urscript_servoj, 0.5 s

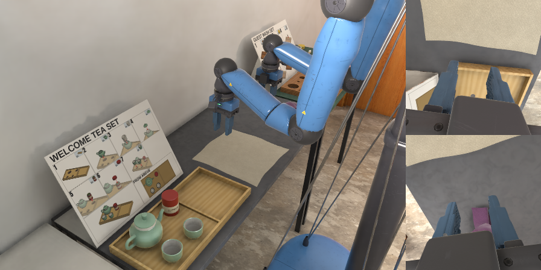R joints -12 1 112 0 -112 -76, 424 -143 173, 1 -1 -100, 100 -4 1, 40. L joints -8 1 111 0 -111 -84, 431 165 171, 1 0 -100, -100 4 -1, 40. Torso joints 806. Base. Camera -183 1122 863, 50 -68 -54, -80 -59 1
servoj([-0.2068, 0.0132, 1.9488, -0.0084, -1.9533, -1.3238]) # right
rq_move(147) # right
servoj([-0.1481, 0.0228, 1.9341, -0.0009, -1.9446, -1.4607]) # left
rq_move(147) # left
set_torso([0.806])
set_base([0.000, 0.000, 0.0000])

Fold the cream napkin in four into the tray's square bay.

servoj([-0.2107, 0.0129, 1.9506, -0.0092, -1.9540, -1.3201]) # right
servoj([-0.1450, 0.0214, 1.9359, -0.0007, -1.9443, -1.4639]) # left
set_base([-0.007, 0.013, 0.0488])
